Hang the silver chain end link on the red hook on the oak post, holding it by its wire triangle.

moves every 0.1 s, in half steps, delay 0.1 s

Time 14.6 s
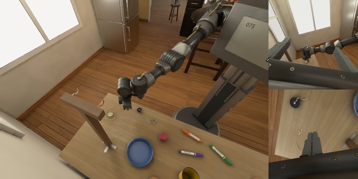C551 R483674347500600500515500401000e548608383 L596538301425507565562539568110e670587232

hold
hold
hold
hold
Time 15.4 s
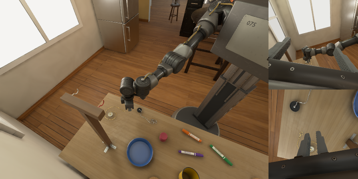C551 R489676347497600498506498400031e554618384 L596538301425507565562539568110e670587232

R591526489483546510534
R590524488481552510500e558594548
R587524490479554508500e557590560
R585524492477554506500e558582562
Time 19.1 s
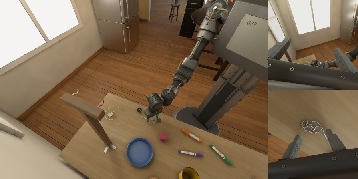C551 R524704343500600500409500458065e579648396 L596538301425507565562539568110e670587232

hold
R498498500498502502464
R494496495493506505500e507510513
R489494493487512513500
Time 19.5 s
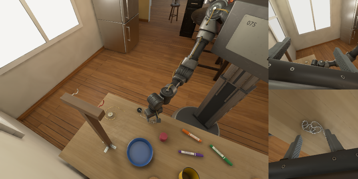C551 R524704343498600498409498460044e579649398 L596538301425507565562539568110e670587232

R481492490478522522500
R477490486469528527500
R477492486463530529500
R481494488459530528500
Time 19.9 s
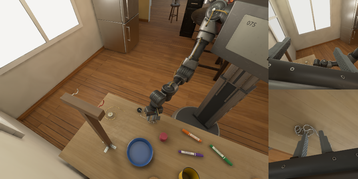C551 R520702340480596481405476479029e586655404 L596538301425507565562539568110e670587232

R485498493457530526500
R488502499460530524500e565528530
R492506503462526520500e554524539
R496508504468518515500e545518530
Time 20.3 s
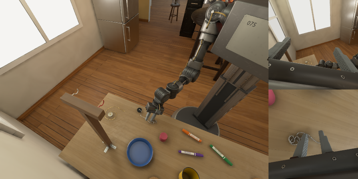C551 R517702339459583461409459508029e599661410 L596538301425507565562539568110e670587232

R500510502479510510500
R500508498489504505500
R500504498
hold
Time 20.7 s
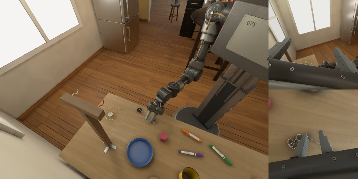C551 R517703339454577455412456516029e604662412 L596538301425507565562539568110e670587232

hold
hold
R500502500
R500506500
R500510500
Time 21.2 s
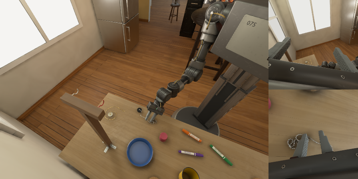C551 R517704339454577455412456516029e604662412 L596538301425507565562539568110e670587232

R500510500
R500510500
R500510502
R500500500
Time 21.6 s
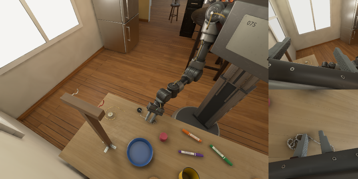C551 R517705339454576455412456516028e604662412 L596538301425507565562539568110e670587232

hold
hold
hold
hold
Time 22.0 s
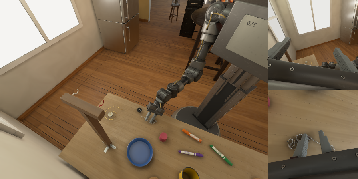C551 R517705339454577455412456516028e604662411 L596538301425507565562539568110e670587232

hold
R498500502
R494502503
R485502505
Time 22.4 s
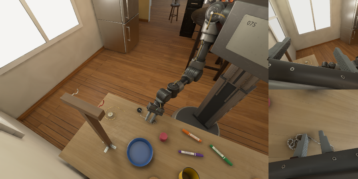C551 R517705339454577455411456516029e603662411 L596538301425507565562539568110e670587232

R473504505
R461504504
R449504505
R439502506
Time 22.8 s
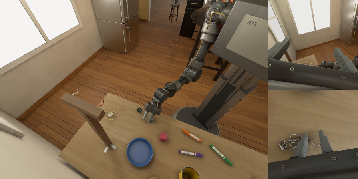C551 R510705340454577455411457516029e598660410 L597538301425507565562539568110e670587232

R435504506
R435504504
R436502502
R436502502
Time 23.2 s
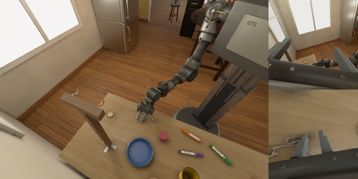C551 R497705341454577455411457516028e588657407 L597538301425507565562539568110e670587232

R436502500
R438502500
R436500500
R438500498
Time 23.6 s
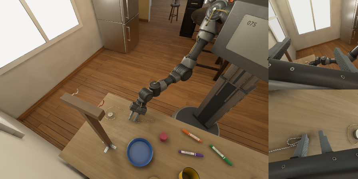C551 R484705341454577455411456516028e576650404 L597538301425507565562539568110e670587232

R440500498
R448502497
R462502500
R478502500
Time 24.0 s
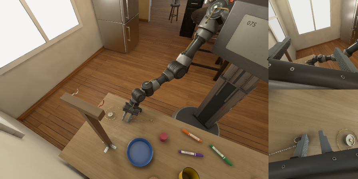C551 R474705341454577455411456516028e564642402 L596538301425507565562539568110e670587232

hold
hold
R500502500
hold
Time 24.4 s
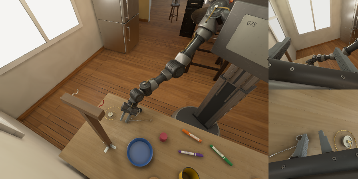C551 R473705340454577455412456516028e563641402 L596538301425507565562539568110e670587232

hold
R504490500502498500500
R512478501506494501500
R526468499518482504500
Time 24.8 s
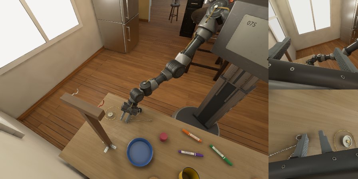C551 R474703341455577456411456514029e564642402 L596538301425507565562539568110e670587232

R541466496530468505500
R551470495538458506500
R557480495540452504500
R559488496538450502500
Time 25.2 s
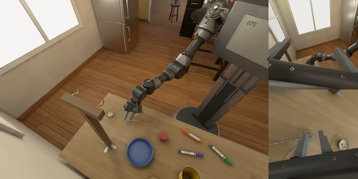C551 R483697340462585464414453480029e567645404 L596538301425507565562539568110e670587232

R560494498538448500500
R562498498536448497500
R562500498532448497500
R562502498531446495500
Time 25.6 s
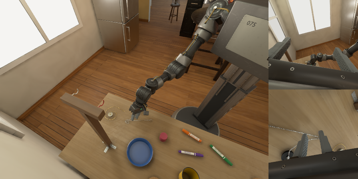C551 R497697340475594476432465436029e568646405 L596538301425507565562539568110e670587232

R564506500531444493500
R562508500529444491500
R562510502527442491500
R560512504525442488500
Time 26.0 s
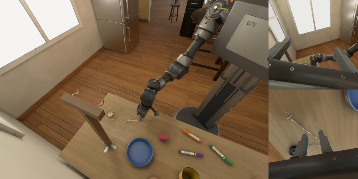C551 R509698340485598487458481411029e569645402 L596538301425507565562539568110e670587232

R560514506523444486500e500488476
R552516505519448486500
R540518506515454487500
R526516502511468489500
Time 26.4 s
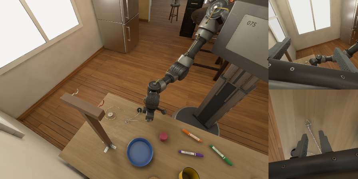C551 R519702341497600497492497400029e569644398 L596538301425507565562539568110e670587232

R514512503507482493500
hold
hold
R500500500
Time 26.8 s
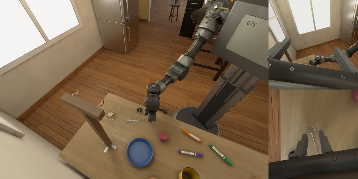C551 R521703342500600500500500400029e569642397 L596538301425507565562539568110e670587232

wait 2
R500502500500502500500
R500506502500508500500
R500510504500514500500
R502512504500518500500
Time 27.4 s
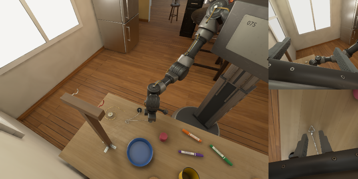C551 R521704342500600500495500400029e569643398 L596538301425507565562539568110e670587232

R502512502500518500500
R502512502500516500500
R502512502500512500500
R502512502500508500500
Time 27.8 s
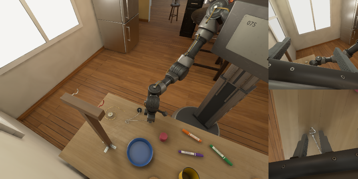C551 R521707342500600500484501401029e569644398 L596538301425507565562539568110e670587232

R500510502
R500510500
R500510500
R500512500
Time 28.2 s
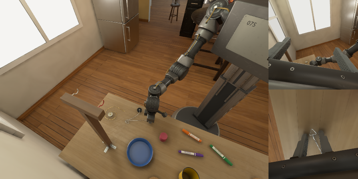C551 R521709342500600501482501402028e569643399 L596538301425507565562539568110e670587232

R500500500
hold
hold
hold
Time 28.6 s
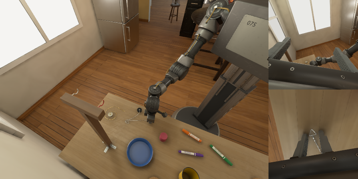C551 R521709342500600500483500402028e569644399 L596538301425507565562539568110e670587232

hold
hold
R500500500500500500497
R500502500
R500502500500500500496
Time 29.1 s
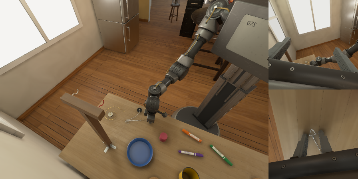C551 R521709342500600500483500402025e569643399 L596538301425507565562539568110e670587232

hold
R500502502500500500497
hold
R500502502500500500497
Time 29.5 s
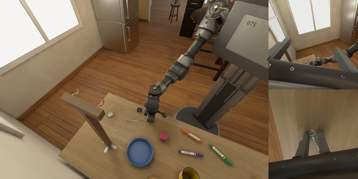C551 R521709342500600500483500402022e569644399 L596538301425507565562539568110e670587232

hold
R500502502500500500497
hold
hold
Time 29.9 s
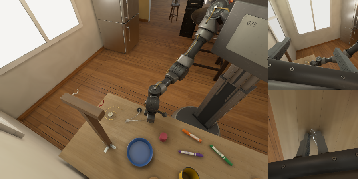C551 R521709342500600500483500402018e569644399 L596538301425507565562539568110e670587232

R500498500 L500496500
R500486500e500484500 L500484502e500484500
R500468500e500466500 L500468502e500468500
R500452500e500454500 L500452502e500454500
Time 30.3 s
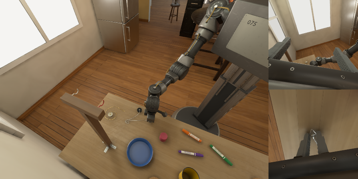C551 R521706342500600500482500402018e569641399 L596535301425507565562539568110e669584232

R502444500e502456498 L502444500e496446500
R500448500e502458498 L502448500e498450500
R500454500e502458500 L500454500e498454500
R500456502e500456500 L498456500e500456500
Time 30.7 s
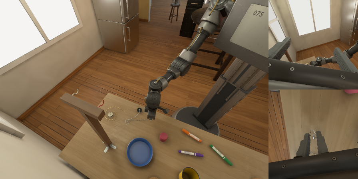C551 R521695342500600500483500402018e570632399 L596524301425507565562539568110e669573232

R500456500e500456500 L500456500e500456500
R500458500e498456500 L500458502e502458500
R500468500e496456502 L502468502e504468500
R500482500e496468502 L500482500e506482501
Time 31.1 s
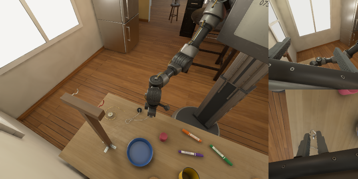C551 R521687342500600500483500402018e569623399 L596516301425507565562539568110e669565232

Re498486502
hold
hold
hold
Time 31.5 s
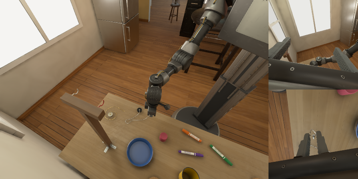C551 R521687342500600500482500402018e569621399 L596516301425507565562539568110e670564232

hold
R500482502500500502500
R498460504496502504500
R488432503489504511500
